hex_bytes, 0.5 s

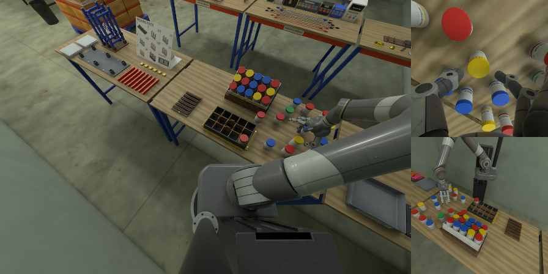R 594 743 374, -1 100 4, -22 -4 98, 63, tips 0 -44 176, 30 125 157, 0 42 178, -30 124 157. Base. Camera 858, 0 89 45, 100 0 0

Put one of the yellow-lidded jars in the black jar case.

81A7F5964800800800A9780085F7FF8008008008007AF7FF800800800800800800
